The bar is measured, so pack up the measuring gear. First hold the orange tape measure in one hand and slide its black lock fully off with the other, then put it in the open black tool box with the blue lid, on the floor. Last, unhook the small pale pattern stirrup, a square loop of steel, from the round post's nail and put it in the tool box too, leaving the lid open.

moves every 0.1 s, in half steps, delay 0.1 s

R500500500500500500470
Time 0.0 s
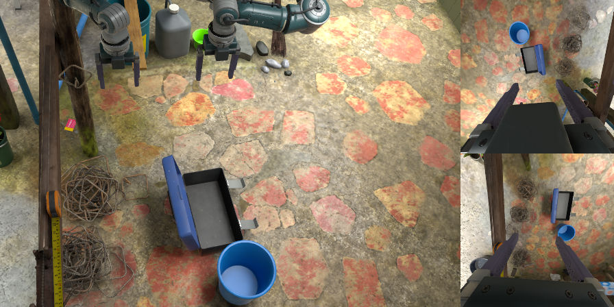C557 R461757461500600500598500520080e421700501 L525746467500600500402500480080e579692479

R496500497501508497500
R491498491502518495500
R480494478504538489500
R472490465505558487500
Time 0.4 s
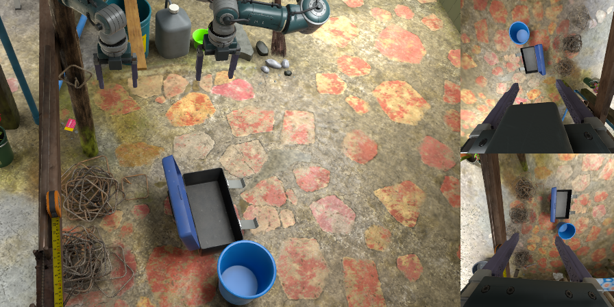C557 R459756460504600501600496508069e421700501 L525746467500600500402500480080e579692479

R462488454506578481500
R456488448507592479500
R453486445508598476500
R453486441508600476500
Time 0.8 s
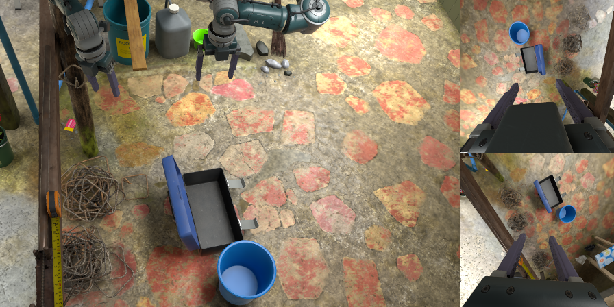C557 R452754452516599500590485460050e421700502 L525746467500600500402500480080e579692479

R453486441505600475500
R453486441505600475500
R454486443504596476500
R454486443504594476500
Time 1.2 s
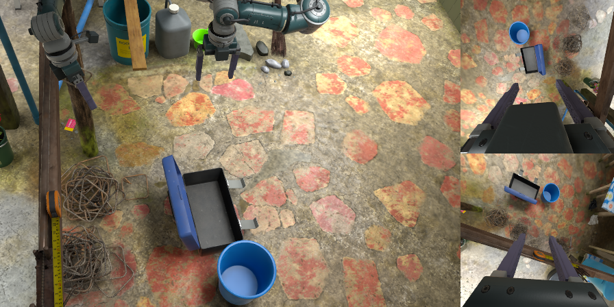C557 R442751439531594487534476409050e424704501 L525746467500600500402500480080e579692479

R454486443504594476500
R451486442502596472500
R450486440498596470500
R447486439497598468500
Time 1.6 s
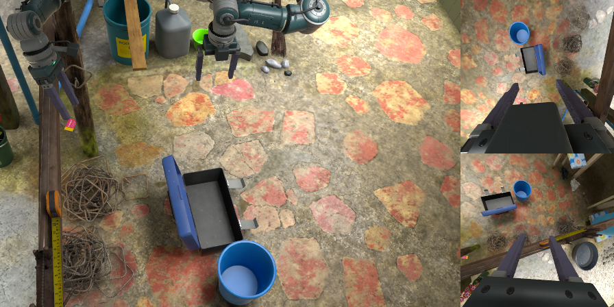C557 R432748428534588467469477408050e426706500 L525746467500600500402500480080e579692479

R447484437494596465500
R444482436491596464500
R447484442489590463500
R451484446488582466500
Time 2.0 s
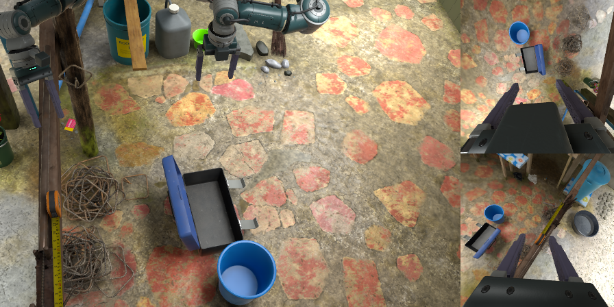C557 R422745416526578443416489446050e431710498 L525746467500600500402500480080e579692479

R462488459488564472500
R472492471491542482500
R484496486495524489500
R495498494
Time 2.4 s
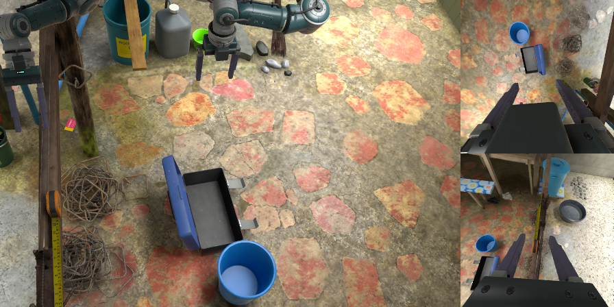C557 R416743410516571432403500477050e434713497 L525746467500600500402500480080e579692479

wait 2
R500500500
hold
R500506500 L500506500
R500514500e500514500 L500514500e500514500
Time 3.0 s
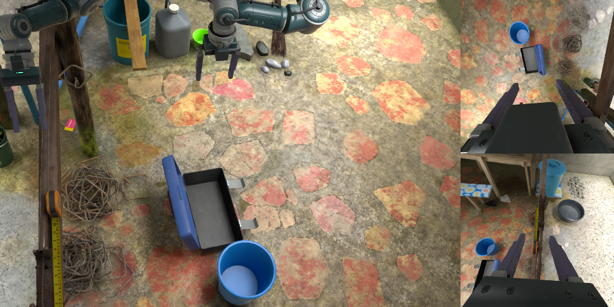C557 R416743409516571431402500478050e435713497 L525746467500600500402500480080e579692479

R500524500e500526500 L500524500e500526500
R500532500e500538500 L500532500e500536500
R500540500e500542500 L500540500e500540500
R500550500e501548502 L500550500e500548500
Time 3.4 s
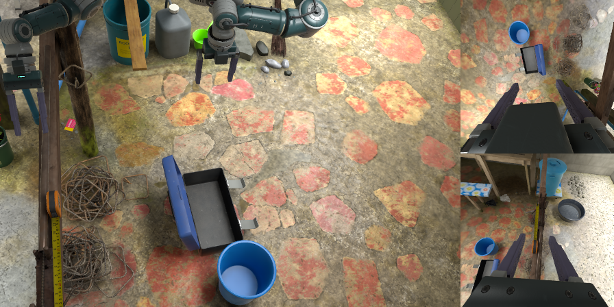C557 R416747409516571431402500478050e435717497 L525750467500600500402500480080e579696479

R500558500e503550501 L500558500e501552502
R500556500e503550501 L500556500e501552502
R500554500e503548501 L500554500e501550502
R500546500e501546502 L500544500e500546500
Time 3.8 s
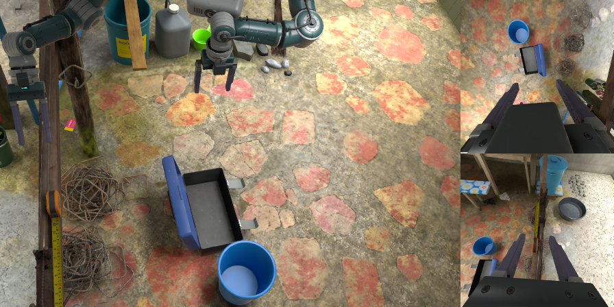C557 R416758409516571431402500478050e435727497 L525761467500600500402500480080e579706479

R500544500e500546500 L500544500e500544500
R500544500e500546500 L500544500e500546500
R500548500e500546500 L500548500e500546500
R500546500e501546502 L500546500e500546500
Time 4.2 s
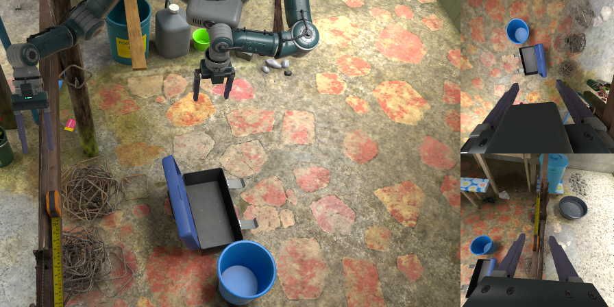C557 R416767409516571431402500478050e435736497 L525770467500600500402500480080e579715479

R500544500e500546500 L500544500e500544500
R500544500e500546500 L500544500e500546500
R500544500e500546500 L500544500e500546500
R500548500e501546502 L500548500e500546500
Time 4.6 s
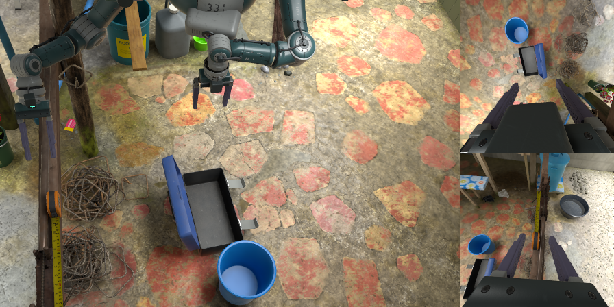C557 R416777409516571431402500478050e435747497 L525780467500600500402500480080e579726479

R500544500e500546500 L500544500e500544500
R500548500e500546500 L500546500e500546500
R500544500e500546500 L500542500e500546500
R500544500e500546500 L500546500e500546500
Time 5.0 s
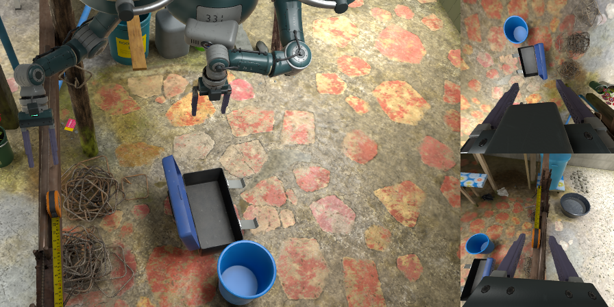C557 R416786409516571431402500478050e435756497 L525789467500600500402500480080e579735479

R500544500e498546501 L500546500e500546500
R500548500e500548500 L500550500e500548500
R500550500e501548502 L499548498e500548500
R500548500e500548500 L500548500e500548500
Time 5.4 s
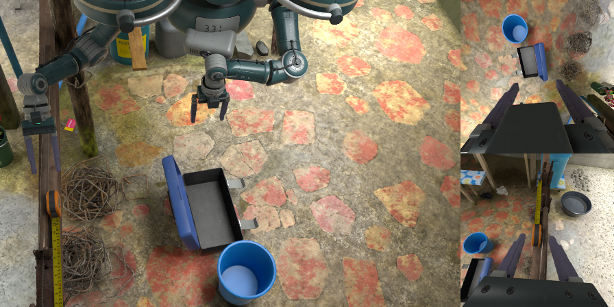C557 R416795409516571431402500478050e435765497 L525799467500600500402500480080e579744479

R500546500e500548500 L500546500e500546500
R500546500e500548500 L500546500e500546500
R500546500e500548500 L500546500e500546500
R500542500e498546501 L500542500e500546500
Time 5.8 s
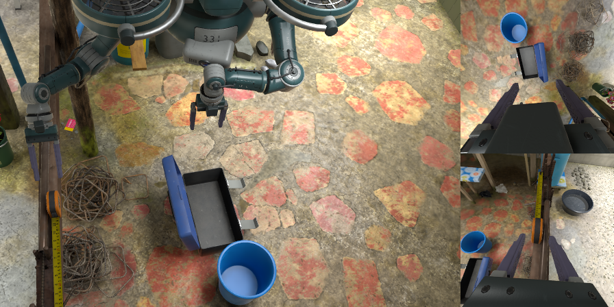C557 R416805409516571431402500478050e435775497 L525808467500600500402500480080e579754479

R500536500e497544499 L500534500e499542498
R500524500e497532499 L500524500e499530498
R500514500e498518501 L500514500e499516498
hold
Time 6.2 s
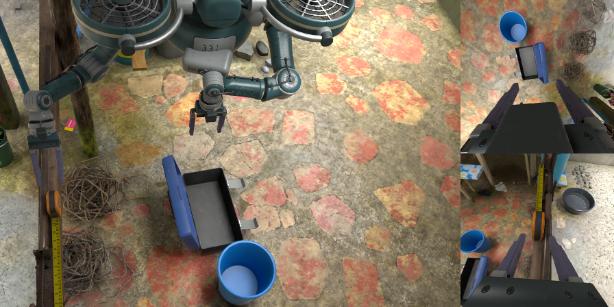C557 R416811409516571431402500478050e435781497 L525814467500600500402500480080e579760479

hold
hold
R500502496496500500496
R501504488490500498500 L500502500
R505506478485500496500
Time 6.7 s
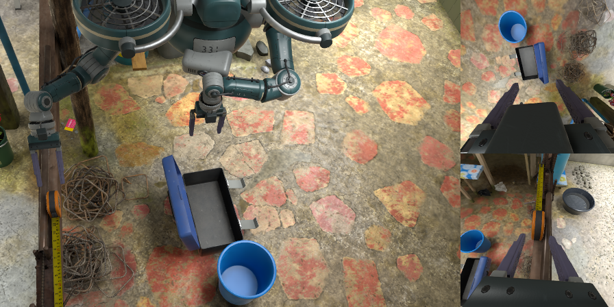C557 R416811409516570430402500478050e435782497 L525814467500600500402500480080e579760479

R508510467478500495500
R512510456470500493500
R512512452467500492500
R509510455470500493500
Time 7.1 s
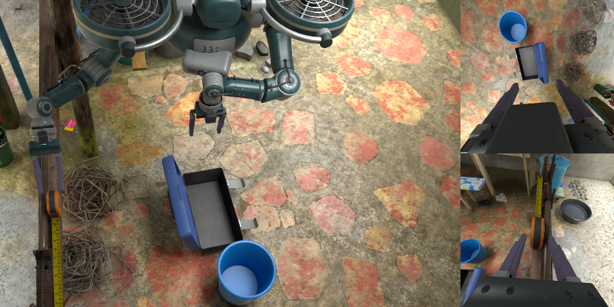C557 R417813402519557420403500478046e439784494 L525814467500600500402500480080e579760479

R508508462473502495500
R505506475480502496500
R505504484487500497500
R501502493
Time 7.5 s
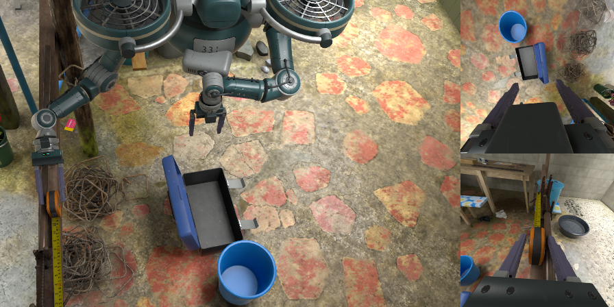C557 R419815395520542412402500478046e442784491 L525814467500600500402500480080e579760479

R498500496497500499500
hold
R500500500500500500460
R500500500500500500460
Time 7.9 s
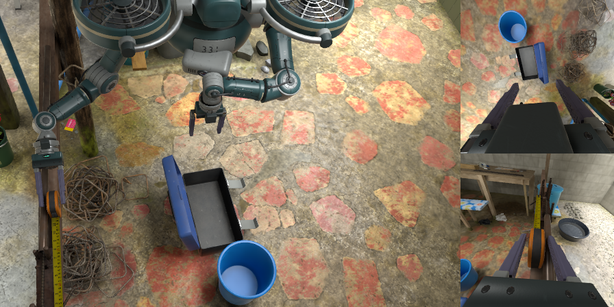C557 R419815395520540411402500478046e442784490 L525814467500600500402500480080e579760479

R501502502500500500460
R500502500500500500460
R500500500500500500467
R500500500
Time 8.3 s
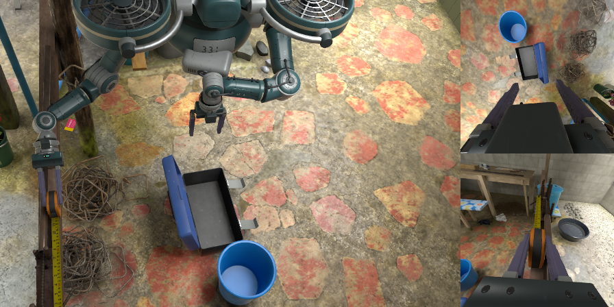C557 R419815395520540411402500478030e442784490 L525814467500600500402500480080e579760479

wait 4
R503490501
R504478500
R507458501 L501500497500502500500
R513442503500498500500 L504496494498506501460
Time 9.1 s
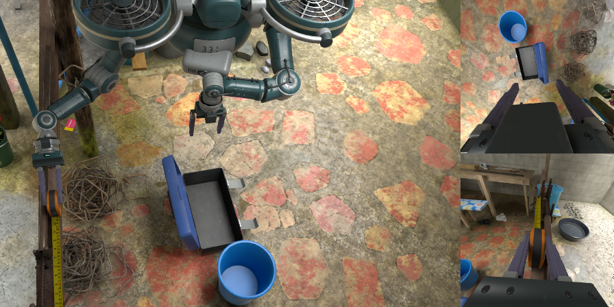C557 R419812395520541411402500478030e443784491 L525814467500600500402500480080e579760479

R531438509500490500500 L510490484493518504500
R555446517498480501500 L516484474490530507500
R582466526497468499500 L522480463488538508500
R602482534499460498500 L524478459487544509500
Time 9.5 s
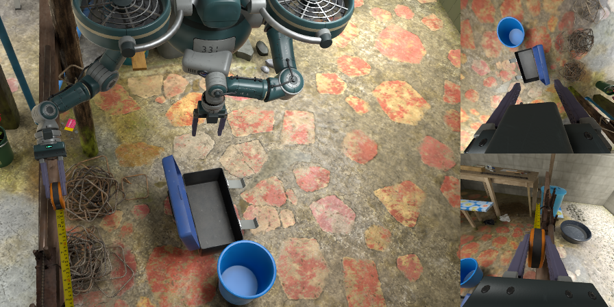C557 R427801397527541413405499470030e442786495 L527812464496600496400496494063e584758479

R615492539500454500500 L525476456485548510500
R621494543500452500500 L525476456483550511500
R624496543499452498500 L525476456485548510500
R620496543499452498500 L524474459485548510483
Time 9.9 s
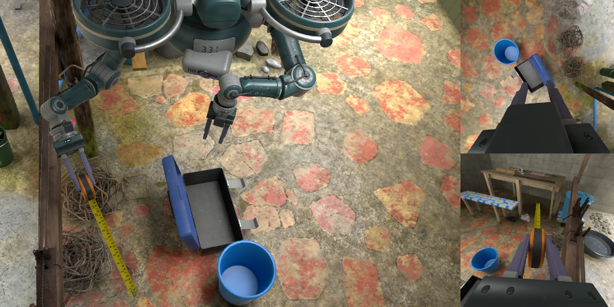C557 R446800404548541423415500447030e444787497 L531808456488599489403491522040e591755480

R621494545499450498500 L524474463485550510500
R621494545498450501500 L522474467483552511500
R621494547497450499500 L522476471481554512500
R616494545499452498500 L519476475481554512500
